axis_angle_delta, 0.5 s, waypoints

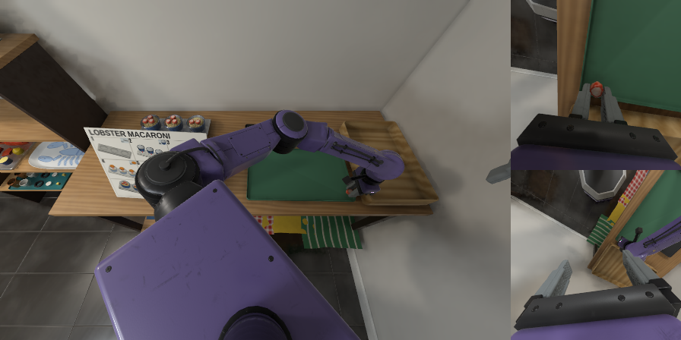R 468 -161 1277, 0 0 -100, 0 100 0, 94. L 571 -8 865, 0 0 -100, 66 75 0, 23. Base. Head 49 60. Camera 95 50 1513, 33 37 -87, 75 -66 0

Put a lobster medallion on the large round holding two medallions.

right position: 0.0 0.0 0.0
left position: -3.0 8.7 6.3; rotation: -0.02 0.01 1.00 10.5; gripper: 1.8
base: 0.0 0.0 0.0
head: -0.2 0.0
